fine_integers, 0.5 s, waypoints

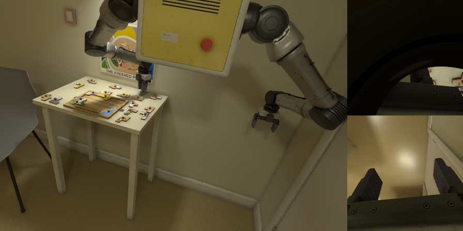R 325 -442 807, 0 0 -100, 0 -100 0, 94. L 492 303 807, 0 0 -100, -56 -83 0, 22. Base. Camera -719 -86 1340, 87 11 -49, 21 -97 14
32511,-44206,80715,31404,15,7,9400,49177,30303,80683,-30007,9270,12,2242,0,0,0

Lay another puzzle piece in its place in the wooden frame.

32510,-44189,80720,31403,15,9,9400,49466,30197,78148,-30002,9287,13,42,-16,-9,3
